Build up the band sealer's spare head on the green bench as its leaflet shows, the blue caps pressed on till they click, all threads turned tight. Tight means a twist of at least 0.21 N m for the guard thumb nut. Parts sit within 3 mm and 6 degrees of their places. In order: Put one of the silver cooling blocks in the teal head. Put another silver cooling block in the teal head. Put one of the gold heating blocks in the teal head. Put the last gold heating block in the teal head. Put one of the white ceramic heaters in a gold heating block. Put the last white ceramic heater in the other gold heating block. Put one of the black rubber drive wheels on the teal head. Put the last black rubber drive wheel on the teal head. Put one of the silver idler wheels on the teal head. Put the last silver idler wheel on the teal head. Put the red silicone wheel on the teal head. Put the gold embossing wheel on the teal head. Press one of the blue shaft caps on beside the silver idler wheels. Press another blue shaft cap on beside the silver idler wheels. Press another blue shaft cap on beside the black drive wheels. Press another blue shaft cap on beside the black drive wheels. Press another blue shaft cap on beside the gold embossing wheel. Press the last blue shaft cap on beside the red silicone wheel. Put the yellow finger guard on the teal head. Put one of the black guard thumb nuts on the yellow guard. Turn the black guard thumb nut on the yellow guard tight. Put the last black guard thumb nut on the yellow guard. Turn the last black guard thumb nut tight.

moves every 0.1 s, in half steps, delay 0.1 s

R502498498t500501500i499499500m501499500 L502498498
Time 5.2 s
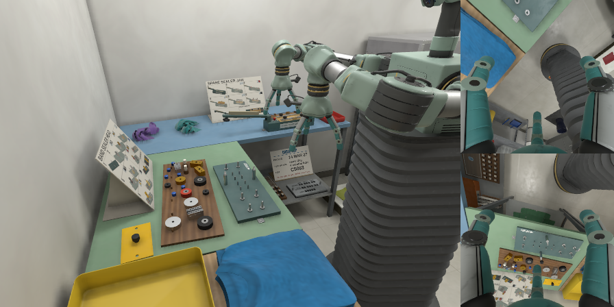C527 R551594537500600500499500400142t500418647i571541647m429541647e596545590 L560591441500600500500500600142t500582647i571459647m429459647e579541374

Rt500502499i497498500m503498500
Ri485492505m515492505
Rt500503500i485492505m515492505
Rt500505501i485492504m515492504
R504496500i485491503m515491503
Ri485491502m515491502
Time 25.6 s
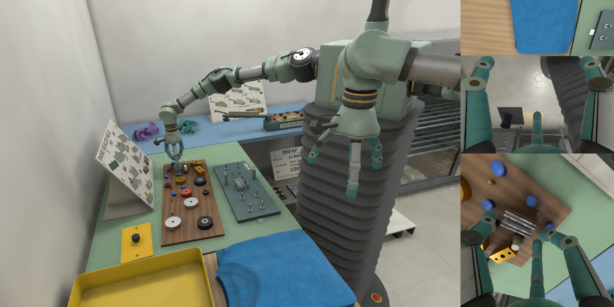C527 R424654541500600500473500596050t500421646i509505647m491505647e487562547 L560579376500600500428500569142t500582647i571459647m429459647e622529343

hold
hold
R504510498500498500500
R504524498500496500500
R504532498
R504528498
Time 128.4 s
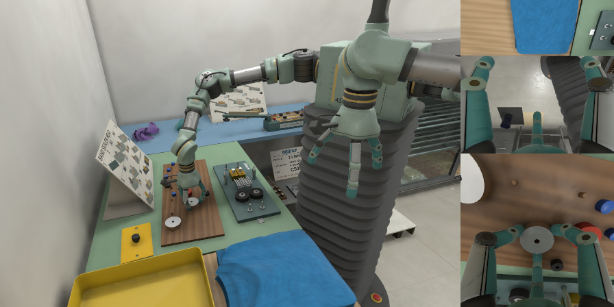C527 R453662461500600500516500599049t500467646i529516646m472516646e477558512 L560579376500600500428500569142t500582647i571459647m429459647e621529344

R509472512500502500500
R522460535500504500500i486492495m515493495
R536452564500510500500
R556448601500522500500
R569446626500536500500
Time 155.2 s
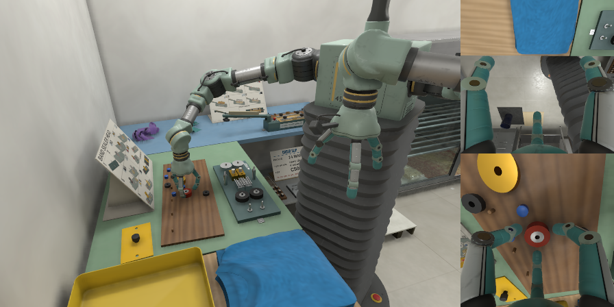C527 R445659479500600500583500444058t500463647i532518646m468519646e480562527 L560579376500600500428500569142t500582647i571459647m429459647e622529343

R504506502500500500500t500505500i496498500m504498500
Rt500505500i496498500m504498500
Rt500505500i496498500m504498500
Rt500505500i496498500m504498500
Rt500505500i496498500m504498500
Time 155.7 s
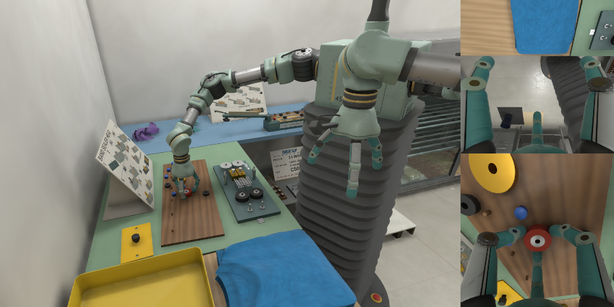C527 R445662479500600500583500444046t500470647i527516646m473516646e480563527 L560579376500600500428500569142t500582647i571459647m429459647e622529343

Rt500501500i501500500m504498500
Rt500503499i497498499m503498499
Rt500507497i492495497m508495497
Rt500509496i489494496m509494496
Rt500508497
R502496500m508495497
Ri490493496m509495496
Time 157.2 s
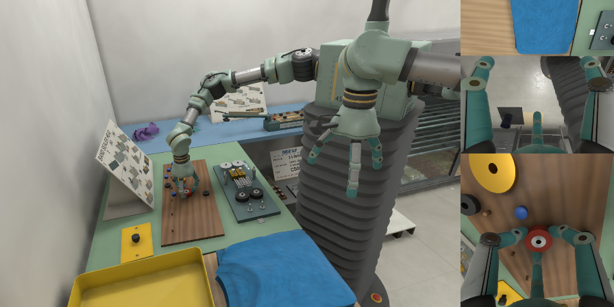C527 R445662479500600500583500444038t500474646i524514646m476514646e480563527 L560579376500600500428500569142t500582647i571459647m429459647e622529343

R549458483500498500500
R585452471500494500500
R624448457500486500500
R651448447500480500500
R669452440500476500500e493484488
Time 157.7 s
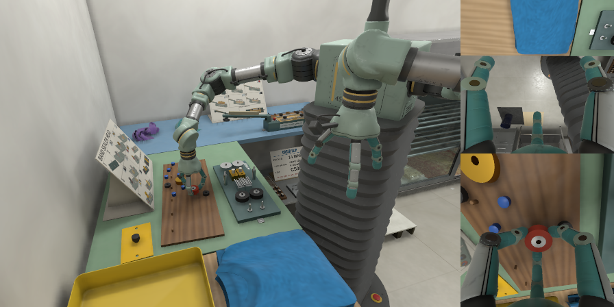C527 R453656476500600500584500446038t500474646i524514646m476514646e480559531 L559579376500600500428500569142t500582647i571459647m429459647e622529343

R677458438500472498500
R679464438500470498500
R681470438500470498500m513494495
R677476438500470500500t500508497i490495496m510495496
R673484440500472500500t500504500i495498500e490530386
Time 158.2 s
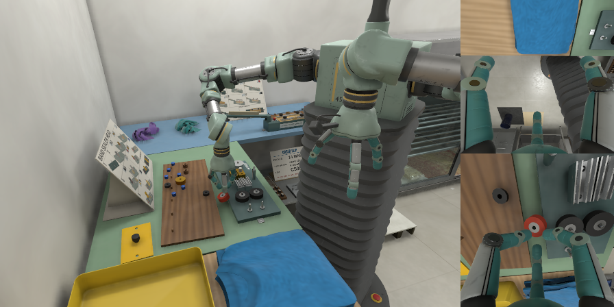C527 R486648464500600500592500461022t500481643i517509643m483509643e479558525 L560579376500600500428500569142t500582647i571459647m429459647e621529343

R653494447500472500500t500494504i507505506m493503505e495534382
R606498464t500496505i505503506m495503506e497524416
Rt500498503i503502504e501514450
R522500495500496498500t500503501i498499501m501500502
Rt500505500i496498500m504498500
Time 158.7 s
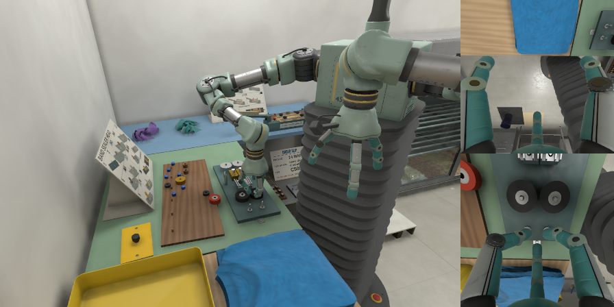C527 R516646453499600500598501478022t500481647i517510646m483510646e478563507 L560579375500600500428500569142t500582647i571459647m429459647e621529343

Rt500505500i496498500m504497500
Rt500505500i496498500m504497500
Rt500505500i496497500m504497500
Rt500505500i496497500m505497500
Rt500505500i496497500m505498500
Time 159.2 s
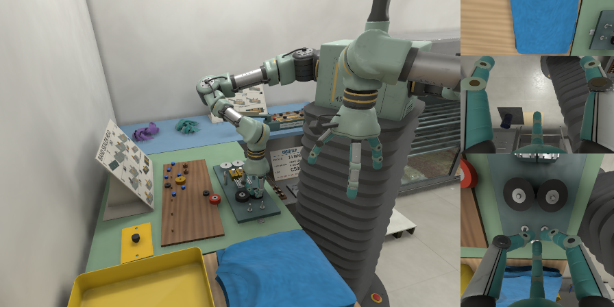C527 R517647454500600500598500479010t500488647i511507647m488507647e478563507 L560579376500600500428500569142t500582647i571459647m429459647e621529343

Rt500505500i496498500m505497500
R502494502t500492500i505503500m495503500
R498484502t500484500i513508500m487508500
R486476507t500475500i520512500m479512500
R457474514t500475500i524514500m476514500
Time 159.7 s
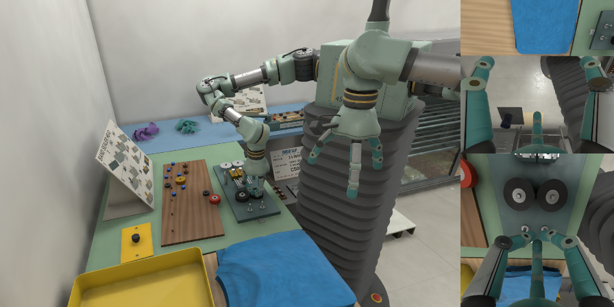C527 R516646454500600500598500479011t500486647i512507647m488507647e478563507 L560579376500600500428500569142t500582647i571459647m429459647e621529343

R423480526t500481500
R386492539500498500500
R362508546500496500500
R353524550e508478572
R358536548498494502500
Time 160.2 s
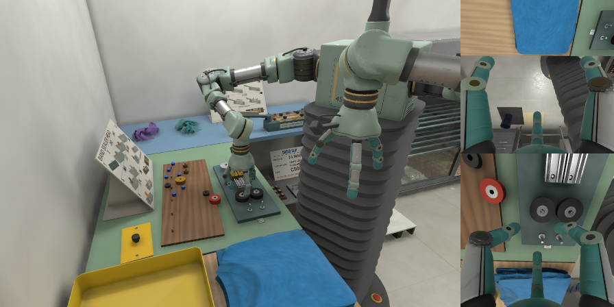C527 R501644458501600500598500480065t500459647i535521647m465520647e478558519 L560579376500600500428500569142t500582647i571459647m429459647e621529343

R380546541
R408548531500494502500
R443544521
R471534512
R490524505
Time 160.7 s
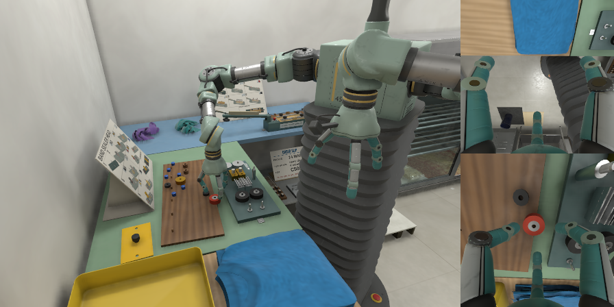C527 R477652466500600500599500484066t500459647i536521647m464521647e479557527 L559579376500600500428500569142t500582647i571459647m429459647e621529343

R498516502
R502510500
R502506502
hold
hold
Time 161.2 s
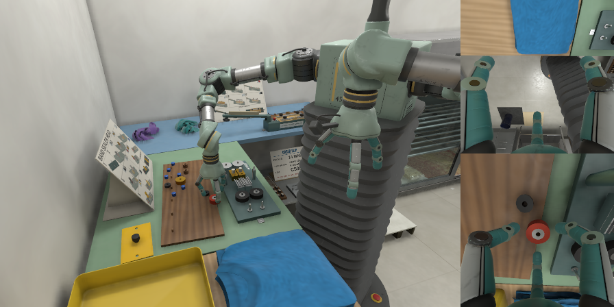C527 R476657466500600500599500484066t500459647i536521647m464521647e479559526 L560579376500600500428500569142t500582647i571459647m429459647e621529343

hold
R504510500t500502500i499499500m502499500
R506520500t500506500i496497500m505497500
R506526500498498500500
R506524500t500506500i496497500m505497500
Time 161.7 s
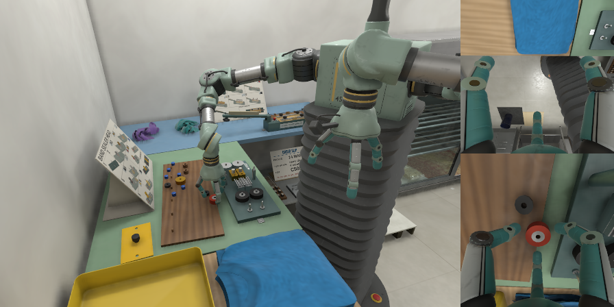C527 R476659467500600500599500484061t500462647i534520647m467519647e479560525 L560579376500600500428500569142t500582647i571459647m429459647e621529343

Rt500506500i496498500m505497500
R504506500t500506500i495498500m505497500
Rt500506500i495498500m505497500
Rt500506500i496498500m505497500
Rt500506500i496497500m505497500
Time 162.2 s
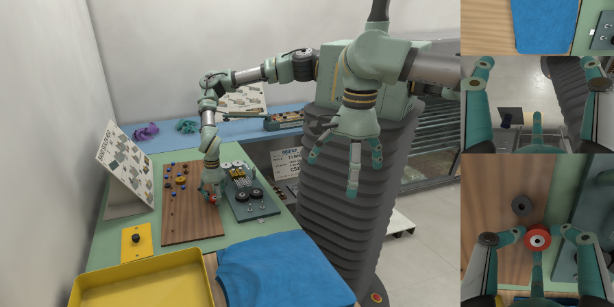C527 R476662466500600499599500485045t500471647i528516647m474515647e480562525 L560579376500600500428500569142t500582647i571459647m429459647e621529343

Rt500503500i496497500m505497500
Rt500503499i497498499m503498499
Rt500507497i492495497m508495496
Rt500512495i487493494m513492493
Rt500513495i486492494m515491493
Rt500512495m514492494
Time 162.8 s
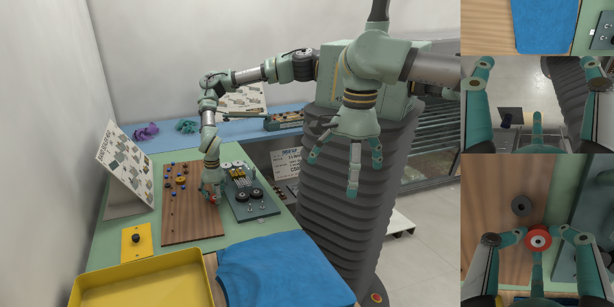C527 R476662467500600499599500485039t500474647i525515646m477514646e480562525 L560579376500600500428500569142t500582647i571459647m429459647e621529343

hold
R502494500
R506484500t500511496m514491494
R514470497
R537454488
R567444476e493480486
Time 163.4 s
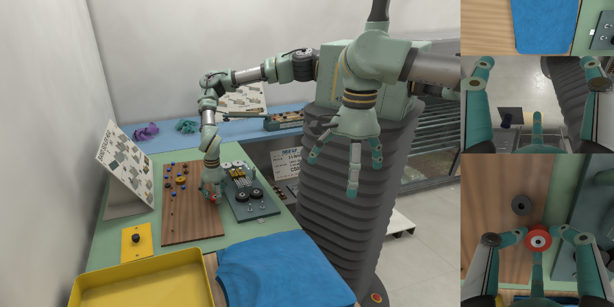C527 R477660467500600500599500485039t500475646i525515646m477514646e480562525 L560579376500600500428500569142t500582647i571459647m429459647e621529343

R590442469e493486474
R606448464e490488465
R614454461502502500500
R618460459
R622468459
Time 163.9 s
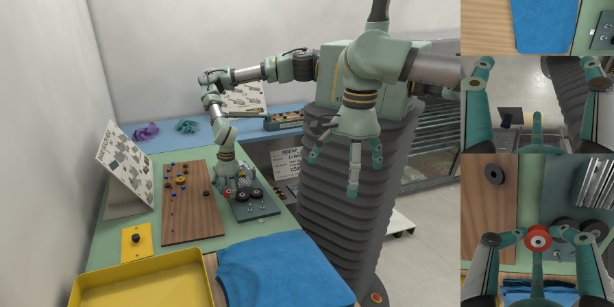C527 R491651461500600499599500485039t500475646i525515646m477514646e478559522 L560579376500600500428500569142t500582647i571459647m429459647e621529343

R622476461
R616488463
R604500466
R577512474
R549520485
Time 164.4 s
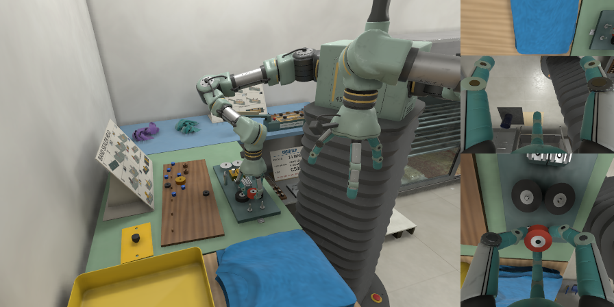C527 R514647453500600500599500484039t500475646i525515646m477514646e478564506 L560579376500600500428500569142t500582647i571459647m429459647e621529343

R526520495e505516476
R512516499
R504510500
R502506500
hold
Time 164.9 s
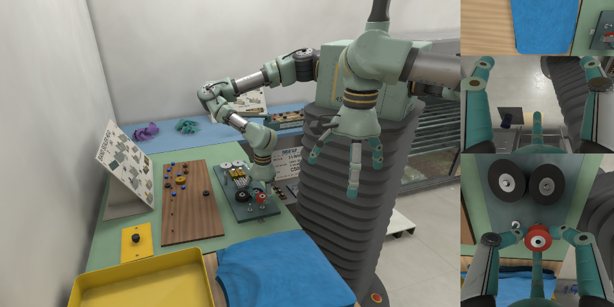C527 R522651451500600500599500484039t500475646i525515646m477514646e479568501 L560579376500600500428500569142t500582647i571459647m429459647e621529343

hold
hold
R502498502
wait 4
R502498502
hold
hold
R502498502
R502500506
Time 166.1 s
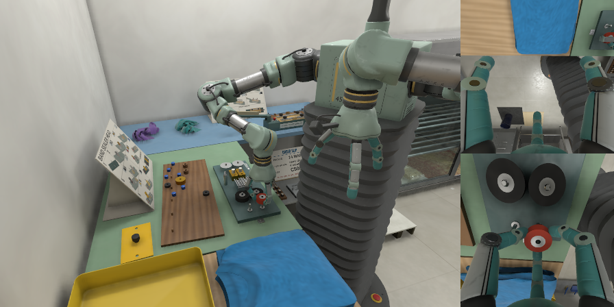C527 R522652451500600500599500484039t500475646i525515646m477514646e479568501 L560579376500600500428500569142t500582647i571459647m429459647e621529343

R502504506
R502506506
R502508504
R502508502
R502510502
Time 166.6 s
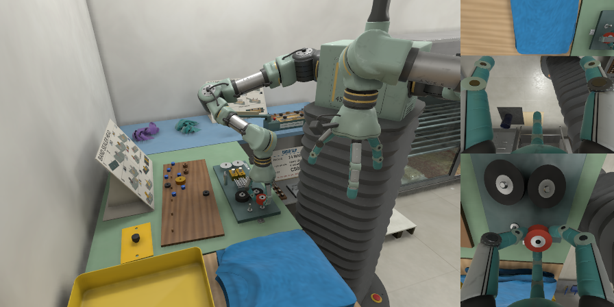C527 R522653452500600500599500484039t500475646i525515646m477514646e479569501 L560579376500600500428500569142t500582647i571459647m429459647e621529343

R502512502
R502514502
R502512502
R500512502
R500514502
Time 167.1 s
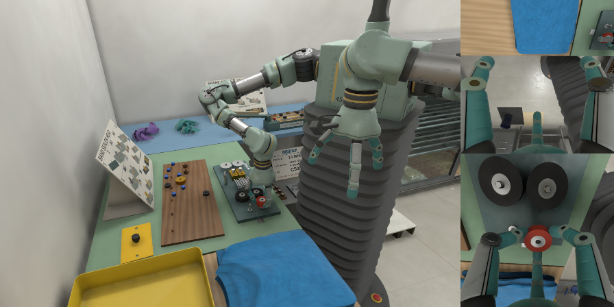C527 R522655452500600500599500484039t500475646i525515646m477514646e480570501 L560579375500600500428500569142t500582647i571459647m429459647e621529343

R502514502
R502514502
R502514502
R500512500
R500508500
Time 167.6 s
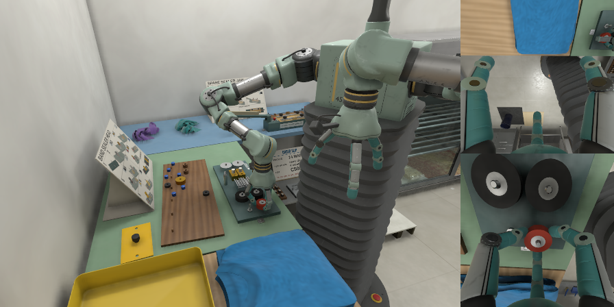C527 R522659452500600500599500484039t500475646i525515646m476514646e480572501 L560579375500600500428500569142t500582647i571459647m429459647e621529343

R502504502
Rm513491495
R502500502
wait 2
R502498502t500506498i493496498m507495498
R502494502t500499500i499500500m501500500
R500480502t500498500i501501500m499501500
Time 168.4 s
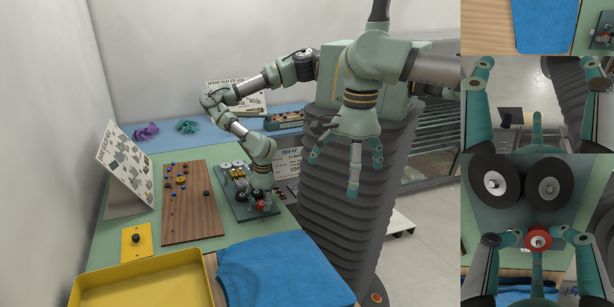C527 R522659451500600500599500484039t500474647i525515646m476514647e481573501 L560579376500600500428500569142t500582647i571459647m429459647e621529343

R498466504t500497500i502501500m498501500
R483454513498502500500t500497500i503502500m497502500
R461450526498504500500t500491500i507503500m494503499
R423454548498510500500t500488500i510505500m489506499e487440585
R390464570500514500500i507503500m491505499
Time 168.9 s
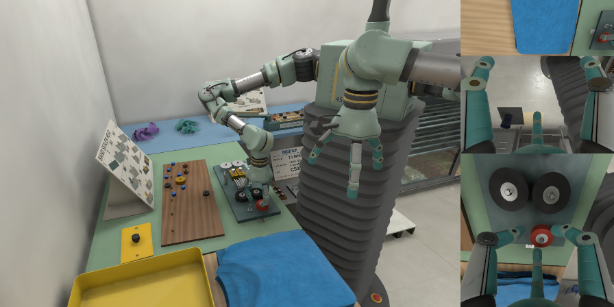C527 R519654453500600500599500483048t500469647i529518647m472517647e479569505 L560579375500600500428500569142t500582647i571459647m429459647e621529343

R363474586500522500500m495503500
R349480595500528500500
R341484599500532500500t500499500
R339486599500532500500
R339488599500532502500
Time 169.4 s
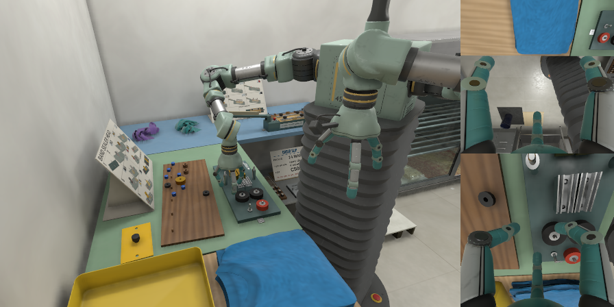C527 R490649471500600500594499467066t500459647i535521647m464521646e480558530 L560579376500600500428500569142t500582647i571459647m429459647e621529343

R341490599500532502500e522472565
R341492599500534502500e517478545
R341496599500534500500
R343500597500534500500
R353508592500532502500
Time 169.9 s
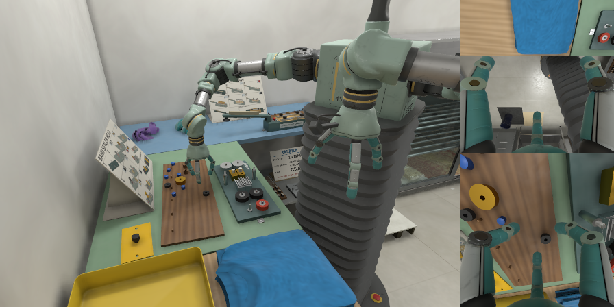C527 R458648490501600499584499446066t500459647i535521647m464521646e485553544 L560579376500600500428500569142t500582647i571459647m429459647e621529343

R376520579500530502500
R405530561500526502500
R440536539500520502500
R471534520500514502500
R490526509
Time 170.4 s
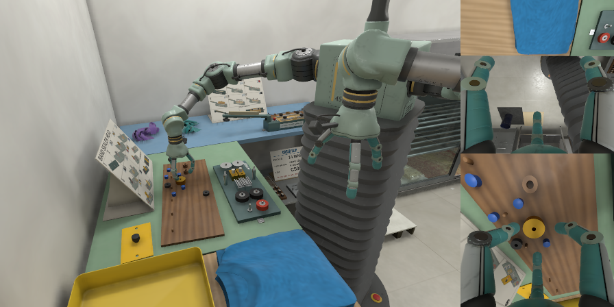C527 R436653503501600499573499432066t500459647i535521647m464521646e484556541 L559579376500600500428500569142t500582647i571459647m429459647e622529343

R498518502
R500510500
R502506500
hold
R504500500
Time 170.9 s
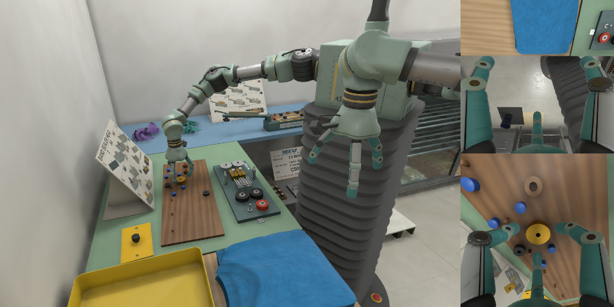C527 R435657504500600499572499430066t500459647i535521647m464521646e483559539 L560579376500600500428500569142t500582647i571459647m429459647e622529343

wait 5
R504496500
R504494498
hold
R504494500
hold
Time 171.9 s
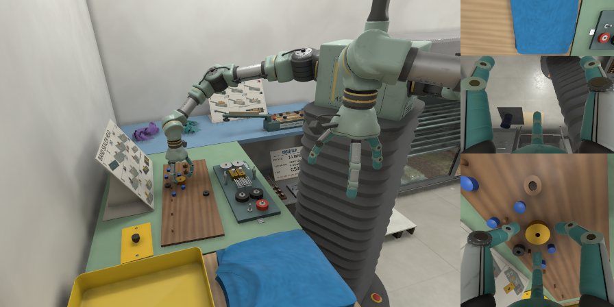C527 R435657503500600499571499430066t500459647i535521647m464521646e483559539 L560579376500600500428500569142t500582647i571459647m429459647e622529343

hold
R504508500t500505500i496497500m504498500
R506520498502500502500
R506526498t500505500m504497500
R504522498t500505500i496498500m504497500
Rt500505500i495498500m504497500
